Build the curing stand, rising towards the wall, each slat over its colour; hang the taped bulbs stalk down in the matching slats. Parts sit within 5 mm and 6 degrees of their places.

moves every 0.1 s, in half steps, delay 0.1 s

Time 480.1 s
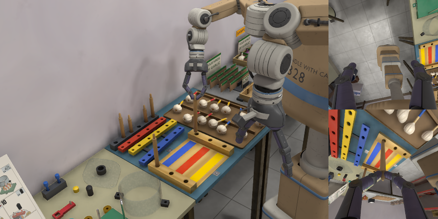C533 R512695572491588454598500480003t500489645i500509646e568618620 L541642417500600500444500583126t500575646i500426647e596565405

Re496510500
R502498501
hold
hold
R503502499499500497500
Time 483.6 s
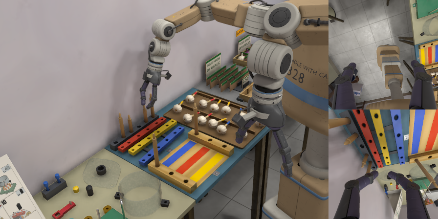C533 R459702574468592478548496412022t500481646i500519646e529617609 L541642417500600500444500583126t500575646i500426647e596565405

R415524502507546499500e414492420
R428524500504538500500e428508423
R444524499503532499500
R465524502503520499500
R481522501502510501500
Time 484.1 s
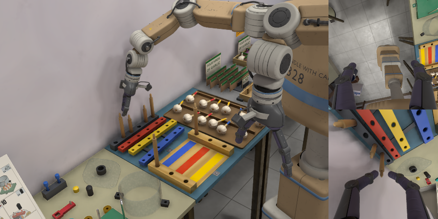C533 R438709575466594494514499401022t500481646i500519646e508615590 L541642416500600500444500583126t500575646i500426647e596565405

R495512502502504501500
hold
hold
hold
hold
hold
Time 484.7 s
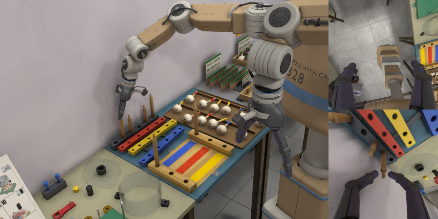C533 R433713576466594498506500400022t500481646i500519646e505618585 L541642417500600500444500583126t500575646i500426647e596565405

hold
R505494498
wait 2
R504496500
hold
Rt500506500i500496501
R504500500
R505500503t500506500i500495500
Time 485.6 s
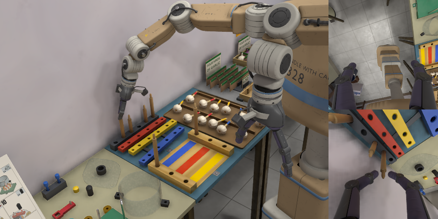C533 R434713576466594498506500400022t500481646i500519646e505618586 L541642417500600500444500583126t500575646i500426647e596565405

Rt500506500i500494500
Rt500506500i500494500
Rt500506500i500494500
Rt500503499i500496498
Rt500507496i500488494
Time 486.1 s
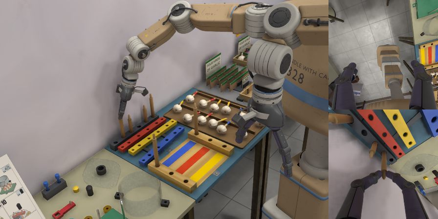C533 R434713576466594498506500400005t500491647i500513648e505618586 L541642417500600500444500583126t500575646i500426647e596565405

Rt500511494i500482491
Rt500513493i500480490
hold
hold
R505480498
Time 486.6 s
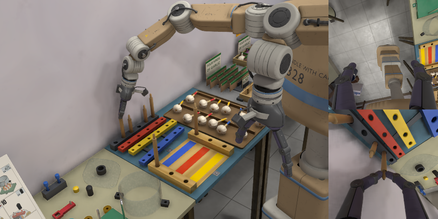C533 R434713576466594498506500400003t500492646i500511646e505618586 L541642417500600500444500583126t500575646i500426647e596565405

R505464498
R507450499
R517442498
R542444482
R566448461
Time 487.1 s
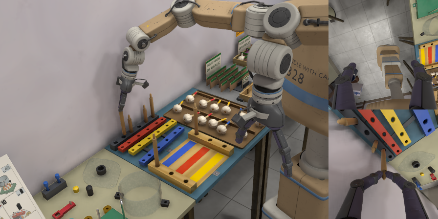C533 R435704576466594498506500400003t500492646i500511646e508614590 L541642417500600500444500583126t500575646i500426647e596565405

R582458440
R590470426
R591480415
R591488411
R589494407e471488469
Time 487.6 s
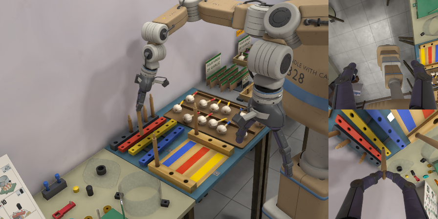C533 R456695560465594498506500400003t500492646i500511646e515612598 L541642417500600500444500583126t500575646i500426647e596565405

R588498404e459484450
R582504403e449482430
R581508400e440486409
R570512404
R559518407
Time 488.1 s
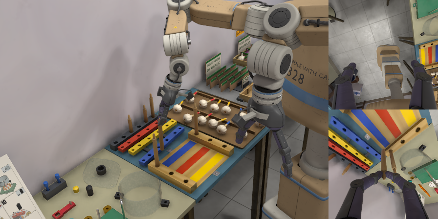C533 R479696532465594498506500400003t500492646i500511646e504609584 L541642416500600500444500583126t500575646i500426647e596565405

R540524422
R523526435
R508522456
R498518474
R497508489
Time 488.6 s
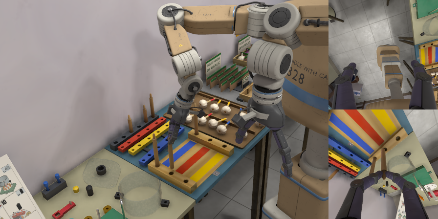C533 R485703514466594498506500400003t500492646i500511646e495611559 L541642416500600500444500583126t500575646i500426647e596565405

hold
hold
hold
R503502499497500501500
R502508501496500500500
R501512503496500500500
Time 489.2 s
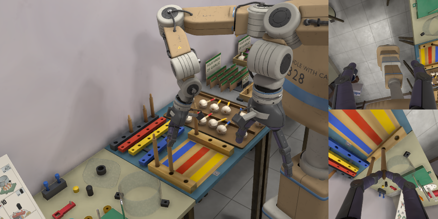C533 R484704513466594497506499400003t500492646i500511646e495612559 L541642416500600500444500583126t500575646i500426647e596565405

R502514501
R504522502
R504528500
R506530501
R504536505
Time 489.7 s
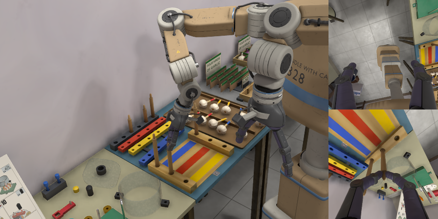C533 R484709513465594495506497400003t500492645i500511646e495616560 L541642416500600500444500583126t500575646i500426647e596565405

R503536506
R503534506
R504524505
hold
hold
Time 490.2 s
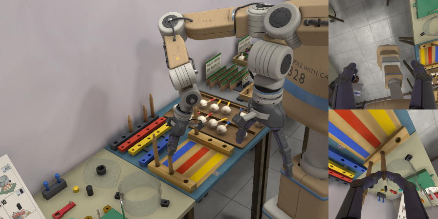C533 R484714513465594495506497400003t500492645i500511645e495619560 L541642416500600500444500583126t500575646i500426647e596565405

hold
R504504505t500506498i500490497e498498495
R504492502t500501500i500499500e498490492
R502480501t500498500i500502500e496486498
R504464502t500496499i500504499e498480504
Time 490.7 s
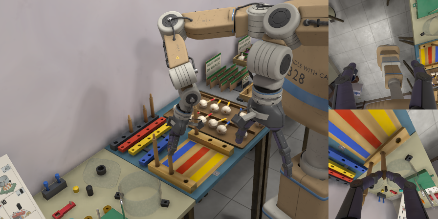C533 R484713514466594495506497400005t500491646i500513646e495618560 L541642416500600500444500583126t500575646i500426647e596565405

R503448511t500491500i500506500e501470514
R500438525499498502500t500491500i500507500e507464538
R491442559501494503500t500494501i500503501
R482450593503492504500i500501501
R481464612500492504500t500499501
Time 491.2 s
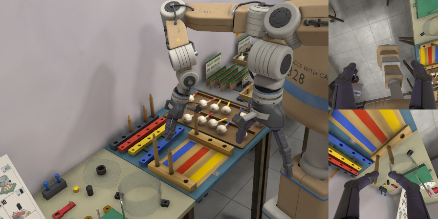C533 R482700523465593494509497400022t500481646i500520646e497611570 L541642416500600500444500583126t500575646i500426647e596565405

R479474618499492506500
R479482620502492505500
R478488622502492505500
R479494620502492505500
R479498620502490505500e605528563
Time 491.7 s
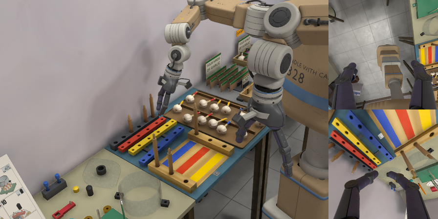C533 R476695556462592491517497401022t500480646i500519647e523615605 L541642417500600500444500583126t500575646i500426647e596565405

R479502620501490507500e594530544
R479508620501490507500e577520530
R479514623503490506500e552510517
R479520620503492506500e534508509
R482528610502492505500e514508503
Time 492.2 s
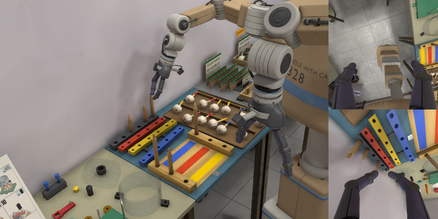C533 R469698589459590487526498403022t500480646i500519647e546620617 L541642417500600500444500583126t500575646i500426647e596565405

R482536601502492505500
R488542577502494505500
R491544554502494505500
R496536528
R501526512
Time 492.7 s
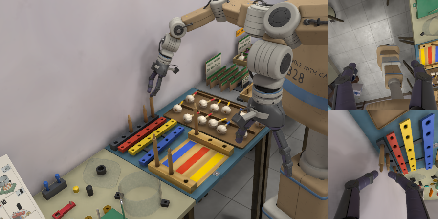C533 R465709610456588485532499405022t500480646i500519647e546622616 L541642417500600500444500583126t500575646i500426647e596565405

R503512504
hold
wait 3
R504498497
R502498496
hold
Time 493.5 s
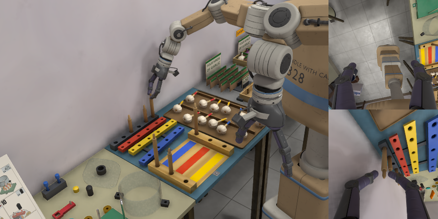C533 R465713611456588485532500405022t500480646i500519647e545623616 L541642417500600500444500583126t500575646i500426647e596565405

hold
hold
R504498500t500506500i500495500
R507500499
R505500498t500506500i500494500
Rt500506500i500494500
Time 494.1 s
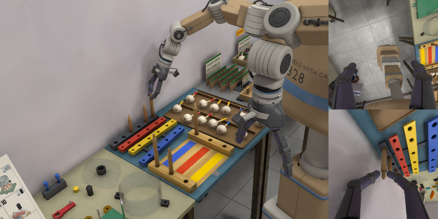C533 R465713611456588485532500405013t500485646i500515647e545623616 L541642417500600500444500583126t500575646i500426647e596565405

R503496499t500506500i500494500
Rt500506500i500494500
Rt500503498i500495497
Rt500507496i500487494
Rt500512493i500481490
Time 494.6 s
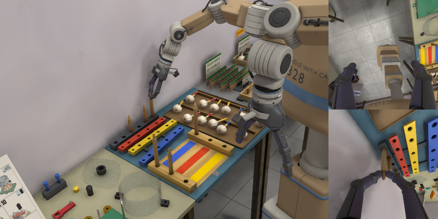C533 R465714611456588485532500405005t500490647i500512647e545623616 L541642417500600500444500583126t500575646i500426647e596565405

Rt500513494i500481491
Rt500513494i500481491
hold
R503492499
R504478500
R507464499
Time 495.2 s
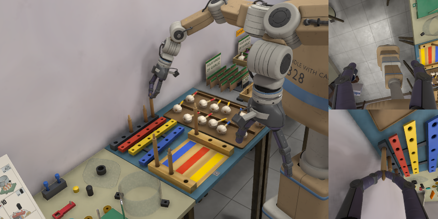C533 R465713611455588485532500405003t500491646i500511646e545623616 L541642417500600500444500583126t500575646i500426647e596565405

R512450499500498500500
R522440498500492500500e525488509
R548442487500476500500e544488510
R574452472500462500500
R590464455500452500500
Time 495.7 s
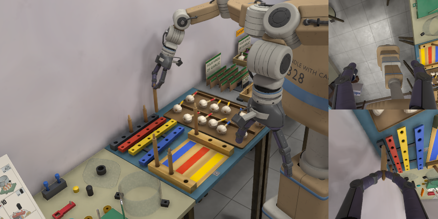C533 R470701610457588482539500408003t500491646i500511646e553620618 L541642417500600500444500583126t500575646i500426647e596565405

R596474445500448500500
R594482439498446499500
R597488434498444499500e542482502
R593494432498446499500e536490501
R591496428498448499500e530492500
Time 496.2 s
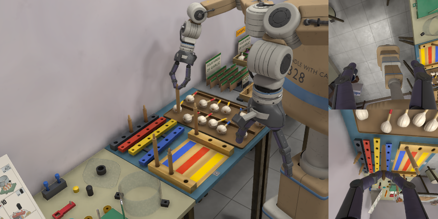C533 R495695595470589465577501436003t500491646i500511646e568614620 L541642417500600500444500583126t500575646i500426647e596565405

R587502427498448499500
R586506424498446499500
R579512420498446499500
R570518420498450499500e478502499
R550522429498458499500e464512503
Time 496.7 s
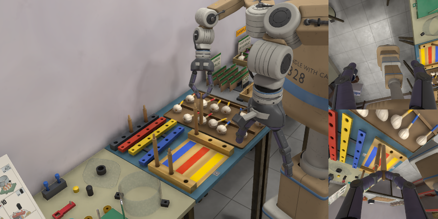C533 R520697573492589454599501484003t500491646i500511646e573611620 L541642417500600500444500583126t500575646i500426647e596565405

R532524440498466499500e453518502
R513524455498478499500e452520501
R502520471500490500500
R499508486
R500500496500500500500
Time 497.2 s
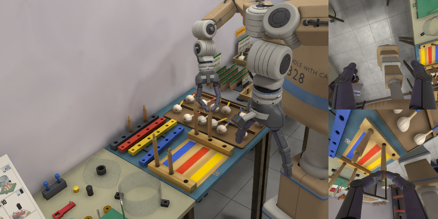C533 R525704560503588453600500506003t500491646i500511646e563615620 L541642417500600500444500583126t500575646i500426647e596565405

R503498499
hold
hold
R502502501501500498500
R501510503502500496500
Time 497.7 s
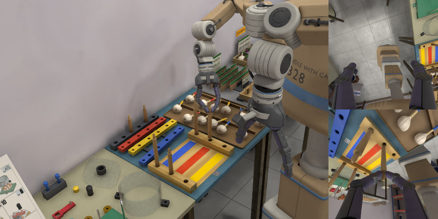C533 R525704560503588453600500506003t500491646i500511646e562615620 L541642417500600500444500583126t500575646i500426647e596565405

R502514501
R502514501501500498500
R504520500
R504526500
R503530504
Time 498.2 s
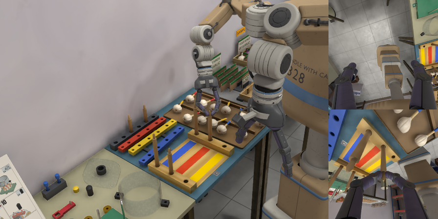C533 R525708560505588453600497507003t500491646i500510646e559616619 L541642417500600500444500583126t500575646i500426647e596565405

R503534504
R503532504
R504528502e492514498
R504520500e498512499
hold
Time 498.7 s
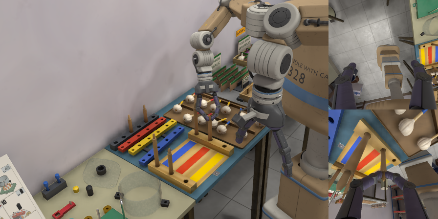C533 R525714560505588453600497507003t500491646i500511645e556618619 L541642417500600500444500583126t500575646i500426647e595566406

hold
hold
R504504502t500510496i500486495
R502492501t500503499i500495499
R503478499t500499500i500501500
R500462500499502502500t500497500i500502499
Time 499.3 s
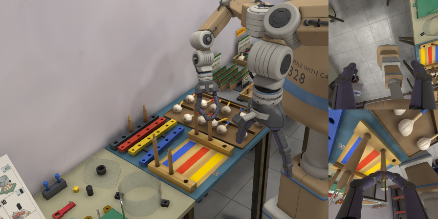C533 R525714561505589454600497506003t500491646i500511646e556618619 L541642416500600500444500583126t500575646i500426647e596566406

R485452503500508500500t500495500i500504499
R464454508501516498500t500491500i500508500
R439466517503530499500i500506501e491500500
R417478523503544499500e488510498
R408486528504550497500e471510496
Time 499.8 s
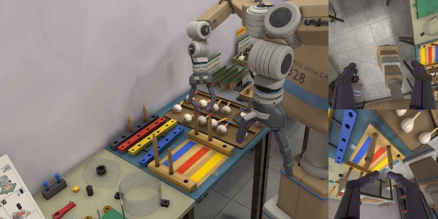C533 R516704563500589454600497493019t500482646i500518646e558615619 L541642416500600500444500583126t500575646i500426647e596565405

R406490527504552497500e467508494
R407494525505552498500e459508492
R404498526505554498500
R404500526505554498500
R409504526505552498500
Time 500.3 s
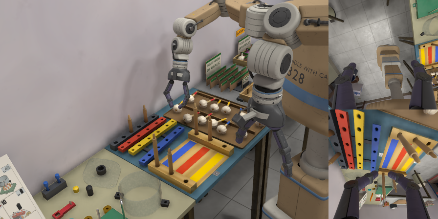C533 R489703571482591462585495447022t500480646i500519646e549618617 L541642417500600500444500583126t500575646i500426647e596565405

R406508527505552498500
R407512525505552498500
R407516525507552499500
R412522525507552499500
R414528524505552498500
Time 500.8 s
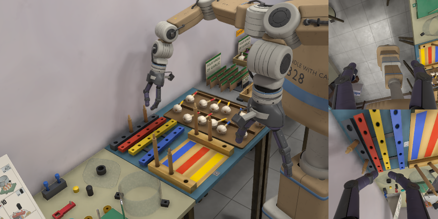C533 R463706578470593478550496414022t500480646i500519646e531617610 L541642417500600500444500583126t500575646i500426647e596565405

R421536521504548500500
R439542517504542500500
R458542511504534500500
R478538507504520500500
R494532503502510501500
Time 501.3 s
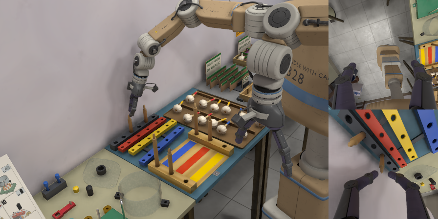C533 R443717584466594495511499401022t500480646i500519646e512617595 L541642416500600500444500583126t500575646i500426647e596565405

R502516501502504501500
hold
hold
hold
R504498500t500504500i500496500
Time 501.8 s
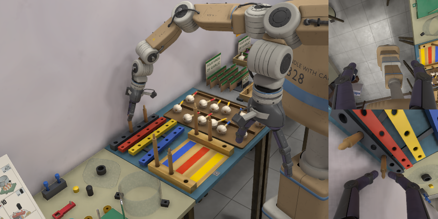C533 R441722585466594498506500400022t500480646i500519646e509620591 L541642417500600500444500583126t500575646i500426647e596565405

R504500500
Rt500504500
R504496500t500504500i500496500
Rt500504500i500496500
Rt500504500i500496500
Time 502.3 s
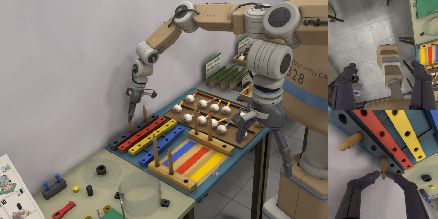C533 R442722585466594498506500400011t500486646i500514646e509620591 L541642417500600500444500583126t500575646i500426647e596565405

R503496499t500504500i500496500
Rt500504500i500496500
Rt500502499i500496498
Rt500506497i500489495
Rt500511494i500482491
Rt500512494
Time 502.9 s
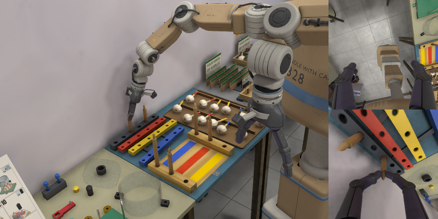C533 R442722585466594498506500400005t500489646i500511646e509620591 L541642417500600500444500583126t500575646i500426647e596565405

Ri500482492
hold
R504492500
R504480500
R504464500
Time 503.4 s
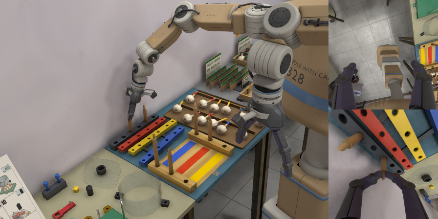C533 R442722585466594498506500400003t500490645i500510646e509620591 L541642417500600500444500583126t500575646i500426647e596565405

R510450499
R520442493500496500500
R544444474500486500500
R566452449500476500500
R580462427500468500500
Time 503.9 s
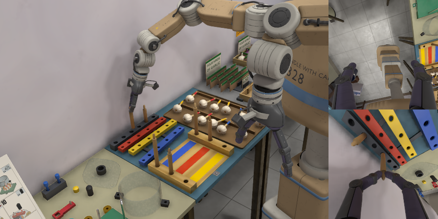C533 R446710582466594496511500401003t500490645i500510646e516616599 L541642417500600500444500583126t500575646i500426647e596565405

R584472411500464500500
R584480402498462499500
R584486400499460497500
R582492399499462497500
R580496398499462497500
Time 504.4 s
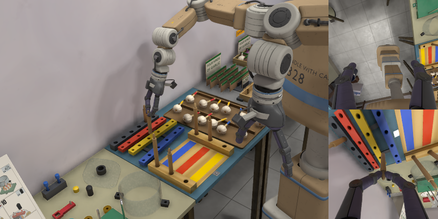C533 R467703559468594486542501409003t500490645i500510646e523615605 L541642416500600500444500583126t500575646i500426647e596565405

R577498398498462499500
R576500396498462499500
R573504394498462499500e443496442
R568508394499462497500
R559512398501464498500
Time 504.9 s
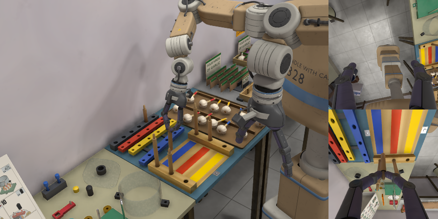C533 R487704530475594476571501430003t500490645i500510646e513615596 L541642417500600500444500583126t500575646i500426647e596565405

R551516400500466500500
R536520412498472499500
R518522433498478499500
R504520454498486499500
R496516473
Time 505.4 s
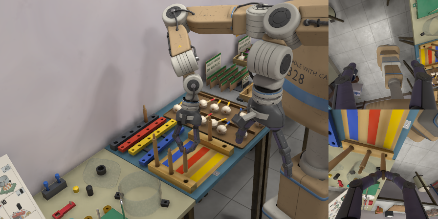C533 R498710506484594470588500453003t500490645i500510646e499617574 L541642416500600500444500583126t500575646i500426647e596565405

R497508489
R500500496499500502500
R503496499
hold
hold
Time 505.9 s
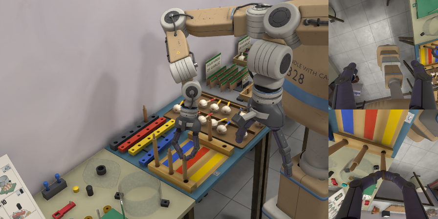C533 R497712502484594469589500455003t500490645i500510646e498619571 L541642417500600500444500583126t500575646i500426647e596565405

hold
R502498501
hold
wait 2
R504502502499500497500
R504508505497500496500
